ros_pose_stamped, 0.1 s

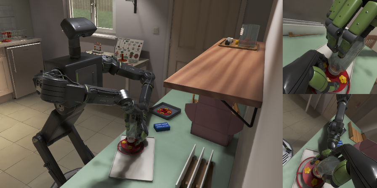R 414 -24 143, 1 0 -100, -10 99 0, 47, tips 14 17 124, 21 78 125, 4 79 125, -13 71 122, -27 74 109. L 417 -12 42, -23 -77 -60, -96 29 -1, 36, tips 16 -12 125, 15 -81 126, 6 -43 74, -10 -40 66, -22 -39 59. Base. Camera 945 -851 741, -46 80 -39, 86 51 4
right_pose: {position: {x: 0.4138, y: -0.0238, z: 0.1430}, orientation: {x: -0.050, y: 0.999, z: -0.002, w: 0.003}}
right_gripper: {position: 0.0473}
right_thumb: {thumb_x: 0.0140, thumb_y: 0.0167, thumb_z: 0.1241}
right_index: {index_x: 0.0208, index_y: 0.0785, index_z: 0.1254}
right_middle: {middle_x: 0.0039, middle_y: 0.0795, middle_z: 0.1253}
right_ring: {ring_x: -0.0130, ring_y: 0.0709, ring_z: 0.1217}
right_little: {little_x: -0.0275, little_y: 0.0741, little_z: 0.1092}
left_pose: {position: {x: 0.4170, y: -0.0115, z: 0.0419}, orientation: {x: 0.532, y: -0.718, z: 0.271, w: 0.359}}
left_gripper: {position: 0.0357}
left_thumb: {thumb_x: 0.0164, thumb_y: -0.0116, thumb_z: 0.1249}
left_index: {index_x: 0.0151, index_y: -0.0813, index_z: 0.1257}
left_middle: {middle_x: 0.0064, middle_y: -0.0433, middle_z: 0.0743}
left_ring: {ring_x: -0.0097, ring_y: -0.0400, ring_z: 0.0664}
left_little: {little_x: -0.0216, little_y: -0.0392, little_z: 0.0594}
base: {forward: 0.0000, left: 0.0000, turn_left: 0.000}

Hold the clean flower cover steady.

right_pose: {position: {x: 0.4116, y: -0.0220, z: 0.1412}, orientation: {x: 0.072, y: 0.997, z: 0.000, w: -0.002}}
right_gripper: {position: 0.0323}
right_thumb: {thumb_x: 0.0183, thumb_y: 0.0574, thumb_z: 0.1101}
right_index: {index_x: 0.0205, index_y: 0.0544, index_z: 0.1203}
right_middle: {middle_x: 0.0056, middle_y: 0.0620, middle_z: 0.1205}
right_ring: {ring_x: -0.0127, ring_y: 0.0694, ring_z: 0.1214}
right_little: {little_x: -0.0274, little_y: 0.0740, little_z: 0.1092}
left_pose: {position: {x: 0.4151, y: -0.0092, z: 0.0245}, orientation: {x: 0.538, y: -0.720, z: 0.261, w: 0.353}}
left_gripper: {position: 0.0359}
left_thumb: {thumb_x: -0.0007, thumb_y: -0.0118, thumb_z: 0.1229}
left_index: {index_x: 0.0121, index_y: -0.0824, index_z: 0.1248}
left_middle: {middle_x: 0.0065, middle_y: -0.0431, middle_z: 0.0738}
left_ring: {ring_x: -0.0097, ring_y: -0.0399, ring_z: 0.0664}
left_little: {little_x: -0.0214, little_y: -0.0392, little_z: 0.0595}
base: {forward: -0.0001, left: 0.0001, turn_left: 0.000}
